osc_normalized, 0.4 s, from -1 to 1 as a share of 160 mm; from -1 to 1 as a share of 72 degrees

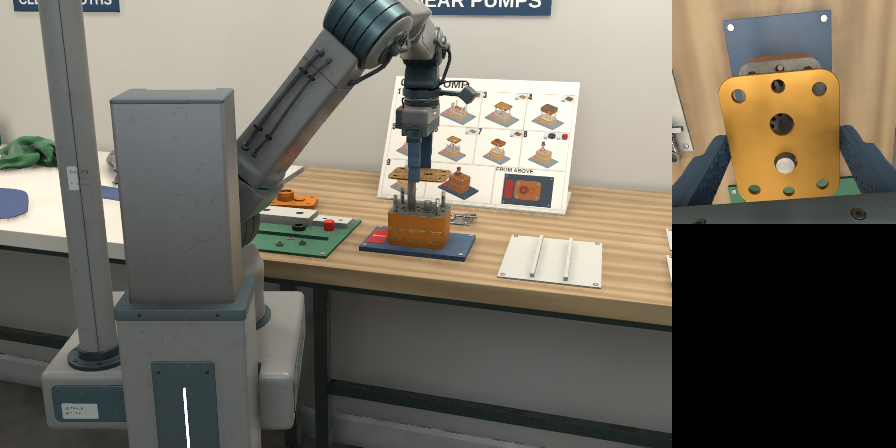R 335 -340 144, 0 0 -100, -95 30 0, 84. Camera -1068 -212 492, 95 2 -31, 2 -100 -1

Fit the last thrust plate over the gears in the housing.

[0.000, -0.002, -0.055, 0.000, 0.000, 0.000, -0.33]
